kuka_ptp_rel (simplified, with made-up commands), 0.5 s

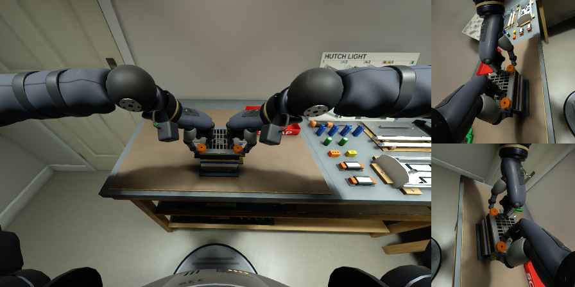R joints 120 48 -102 132 90 -54 37, 394 -64 154, 0 0 -100, 62 79 0, 11, tips 15 30 124, 15 65 125, 7 45 63, -10 42 56, -22 41 51. L joints 108 45 -90 129 90 -59 30, 398 40 153, 0 0 -100, -52 85 0, 9, tips 14 -29 124, 15 -64 125, 6 -44 63, -10 -41 57, -22 -40 52. Torso joints 616. Base. Head 0 48. Camera 129 0 466, 67 0 -74, 0 -100 0

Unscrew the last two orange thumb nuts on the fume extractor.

R: PTP_REL {A1 -17.26, A2 -3.22, A3 14.48, A4 -16.96, A5 31.00, A6 -12.76, A7 -68.98}
R: GRIP(0.0)
R: SET_thumb({thumb_x 0.1, thumb_y 4.5, thumb_z -1.6})
R: SET_index({index_x 0.9, index_y -3.6, index_z -0.8})
L: PTP_REL {A1 10.41, A2 -14.53, A3 -6.01, A4 3.71, A5 -11.21, A6 -23.22, A7 63.38}
L: GRIP(0.0)
L: SET_thumb({thumb_x 0.9, thumb_y -0.3, thumb_z -0.9})
L: SET_ring({ring_x -0.3, ring_y -1.1, ring_z -1.0})
L: SET_little({little_x -0.5, little_y -1.3, little_z -1.1})
